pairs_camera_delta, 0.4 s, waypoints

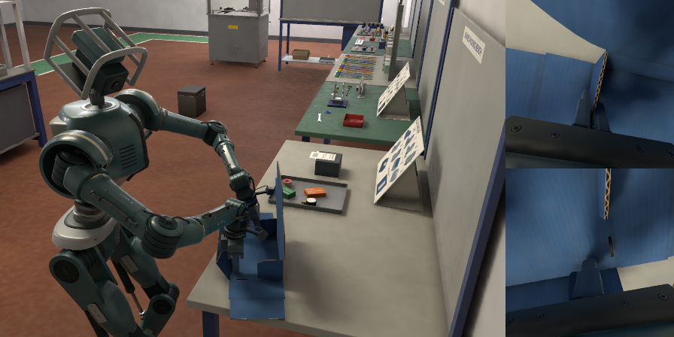R -53 309 1419, -1 90 44, 3 44 -90, 0. L 29 223 1606, 35 85 39, 0 42 -91, 2. Base. Camera 903, 1 -91 -42

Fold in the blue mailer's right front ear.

R: position x=-9 y=-2 z=+6 rotation rx=+0.0 ry=+0.1 rz=+0.0 | L: position x=-4 y=+18 z=+8 rotation rx=+0.1 ry=+0.1 rz=+1.3 grip=-2 | base forward=+0 left=+0 turn_left=-0.1
